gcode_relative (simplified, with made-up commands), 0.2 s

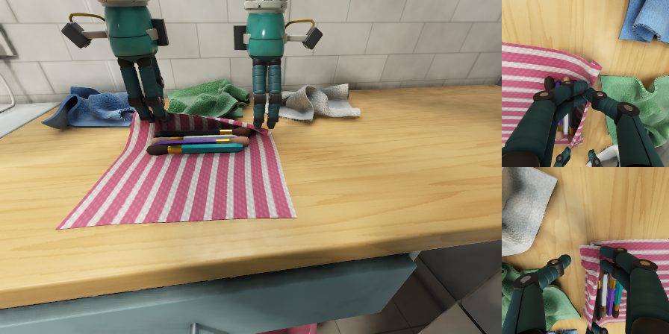R 553 -108 918, -1 0 -100, -99 12 1, 42, tips 0 -30 145, 12 29 147, -12 29 146. L 568 71 926, 7 -1 -100, 100 -6 7, 0, tips 0 5 143, 12 -5 144, -12 -5 145. Base. Head -11 35. Camera 195 -17 1059, 80 -16 -57, -19 -98 0

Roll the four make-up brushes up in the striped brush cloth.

T1 G91 G1 X-0.1 Y-0.5 Z-8.3 A-0.1 B-0.2 C0.2 S42.2
